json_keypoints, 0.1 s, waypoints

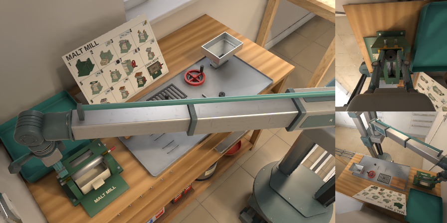R 920 -546 164, 0 0 -100, 0 -100 0, 31. Base. Camera 909 -20 970, -39 -46 -79, -76 65 -1
{"arm": {"points": [919.5, -546.4, 283.6, 919.7, -520.6, 163.7, 919.9, -571.7, 163.6]}, "base": [0.0, 0.0, 0.000]}

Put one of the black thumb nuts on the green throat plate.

{"arm": {"points": [920.1, -545.9, 283.7, 898.0, -528.0, 163.8, 942.2, -563.0, 163.7]}, "base": [0.3, 0.0, 0.000]}
